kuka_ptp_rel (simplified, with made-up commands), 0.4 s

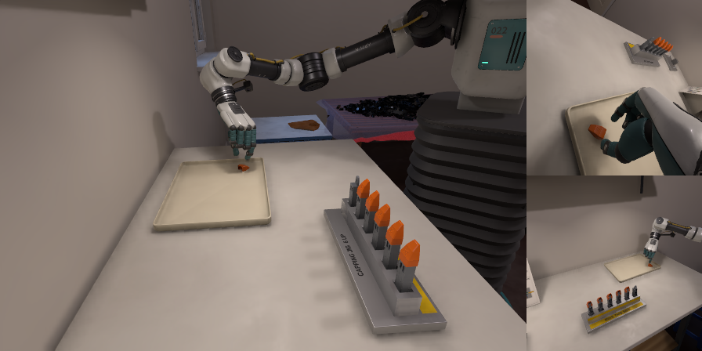R joints 27 64 75 97 -96 -87, 432 -529 53, 13 -3 -99, 22 98 0, 19, tips 15 23 125, 15 70 125, 6 44 74, -10 40 66, -22 39 59. Torso joints 268. Base. Camera 1033 -25 366, -73 -53 -44, -57 82 -4

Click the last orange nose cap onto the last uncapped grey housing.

PTP_REL {A1 -0.23, A2 -0.44, A3 -0.37, A4 -0.41, A5 0.26, A6 -0.50}
GRIP(18.7)
